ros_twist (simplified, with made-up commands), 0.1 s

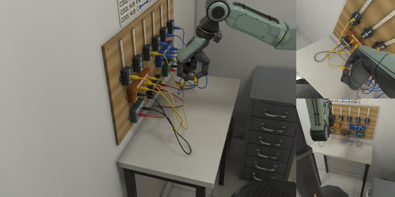R 354 240 236, -18 -19 -97, 80 54 -26, 0, tips 23 45 128, 24 69 130, 8 54 75, -14 52 67. Base. Camera -223 1052 780, 61 -59 -53, -72 -69 -6

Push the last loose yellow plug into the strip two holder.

twist: {linear: {x: 0.051, y: 0.074, z: 0.058}, angular: {x: 0.37, y: -0.09, z: -1.36}}
gripper: {position: 0.000}
thumb: {thumb_x: 0.000, thumb_y: 0.000, thumb_z: 0.000}
index: {index_x: 0.000, index_y: 0.000, index_z: 0.000}
middle: {middle_x: 0.000, middle_y: 0.000, middle_z: 0.000}
ring: {ring_x: 0.000, ring_y: 0.000, ring_z: 0.000}
cmd_vel: {linear: {x: 0.000, y: 0.000}, angular: {z: 0.00}}
